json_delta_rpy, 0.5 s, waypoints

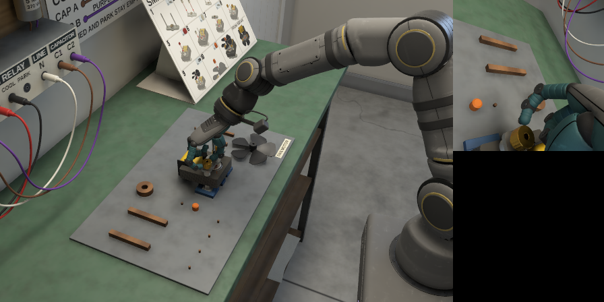R 520 -91 934, -4 1 -100, 87 49 -2, 10, tips 5 23 91, 25 54 92, 6 37 59. Base. Camera 296 652 1608, 18 -75 -63, -96 -26 3

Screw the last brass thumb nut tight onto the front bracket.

{"arm": {"position": {"x": 0.1, "y": -0.1, "z": 0.0}, "grip": 0.00, "thumb": {"thumb_x": 5.2, "thumb_y": 8.8, "thumb_z": -1.6}, "index": {"index_x": -4.3, "index_y": -9.6, "index_z": -2.3}, "middle": {"middle_x": 0.0, "middle_y": 0.0, "middle_z": -0.8}}, "base": {"forward": 0.6, "left": 0.6, "turn_left": 0.0}}
